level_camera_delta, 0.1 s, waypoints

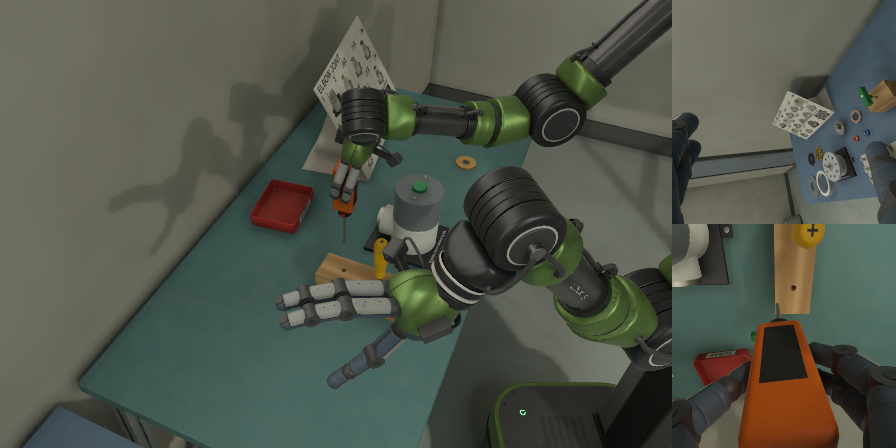R 21 786 909, -21 98 3, -32 -4 -95, 35, tips 0 -27 144, 12 25 146, -12 25 147. L -17 526 358, -92 32 -24, 31 95 8, 126, tips 0 75 145, 12 -74 147, -12 -74 147. Base. Camera 1888, 0 70 72, 100 0 0

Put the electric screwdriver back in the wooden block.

R499536465499511500486t500535484i500469487m500469488 L500500500500500500500 B500501500
